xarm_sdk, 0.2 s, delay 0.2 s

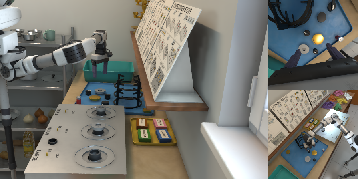R 657 236 164, 0 0 -100, -57 -82 1, 88. Base. Camera 767 -1458 667, 5 94 -33, 100 -4 5
arm.set_servo_cartesian([657.1, 235.8, 164.5, 179.7, 0.1, -34.9])
arm.set_gripper_position(682)
base.move(0.0, 0.0, 0.0)

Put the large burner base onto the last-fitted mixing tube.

arm.set_servo_cartesian([652.6, 319.3, 120.4, 180.4, 0.1, -34.9])
